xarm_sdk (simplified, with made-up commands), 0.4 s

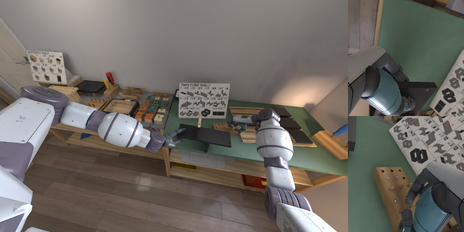R 761 -343 51, 3 4 -100, 63 78 5, 3, tips 24 41 133, 27 75 135, 9 54 93. L 616 34 120, 74 -68 0, 0 0 100, 10, tips 22 -38 154, 30 -69 153, 6 -69 154. Base. Camera 132 14 754, 70 12 -71, 17 -99 0
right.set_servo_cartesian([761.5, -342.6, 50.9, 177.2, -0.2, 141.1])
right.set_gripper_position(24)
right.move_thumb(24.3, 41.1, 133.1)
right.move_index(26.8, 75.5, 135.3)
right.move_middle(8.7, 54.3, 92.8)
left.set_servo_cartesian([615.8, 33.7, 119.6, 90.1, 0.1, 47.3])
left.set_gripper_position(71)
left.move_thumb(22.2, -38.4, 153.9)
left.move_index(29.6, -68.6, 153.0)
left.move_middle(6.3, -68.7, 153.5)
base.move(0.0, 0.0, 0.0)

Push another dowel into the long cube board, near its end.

right.set_servo_cartesian([760.8, -342.7, 30.9, 177.2, -0.2, 141.1])
right.set_gripper_position(22)
right.move_thumb(24.7, 41.7, 132.2)
right.move_index(26.7, 75.6, 135.4)
right.move_middle(8.7, 54.3, 92.9)
left.set_servo_cartesian([615.8, 33.3, 119.8, 90.1, 0.1, 47.3])
left.set_gripper_position(0)
left.move_thumb(22.9, -53.5, 149.9)
left.move_index(29.4, -61.5, 150.3)
left.move_middle(6.5, -63.0, 150.9)
